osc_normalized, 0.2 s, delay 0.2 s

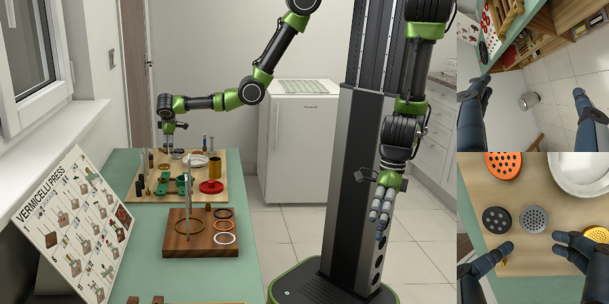R 394 -638 44, -2 -2 -100, 64 77 -3, 56, tips 0 -37 135, 12 36 136, -12 36 136. L 473 363 168, 67 24 -70, -66 -24 -71, 126, tips 0 75 145, 12 -74 147, -12 -74 147. Base. Camera 1292 731 683, -62 -69 -37, -74 67 1

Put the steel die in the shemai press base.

[-0.025, 0.034, 0.001, -0.001, 0.011, -0.223, 0.11, 0.000, 0.000, 0.000, 0.000, 0.000, 0.000, 0.000, 0.000, 0.000, 0.000, 0.000, 0.000, 0.000, 0.000, 0.000, -1.00, 0.000, 0.000, 0.000, 0.000, 0.000, 0.000, 0.000, 0.000, 0.000, 0.000, 0.000, 0.000]
